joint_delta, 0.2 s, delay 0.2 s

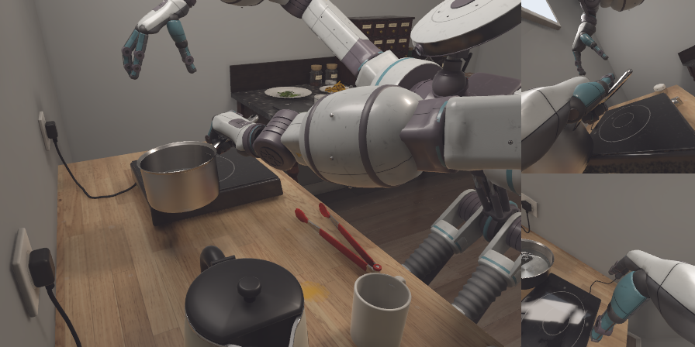R joints 14 128 37 99 107 -63 33, 742 -368 322, 0 0 -100, 100 0 0, 119, tips 21 -14 152, 30 130 154, 6 130 155. L joints 150 34 -114 114 137 0 -24, 668 -172 149, 10 -59 -80, -31 74 -59, 0, tips 80 -121 95, 32 -58 100, 7 -52 90. Torso joints 311. Camera 938 610 489, -38 -82 -43, -90 43 -1

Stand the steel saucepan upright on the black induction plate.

R499498499503498502502500i500500500m500500500 L566369450497587597479500t503504503i500500499m500499497 T503
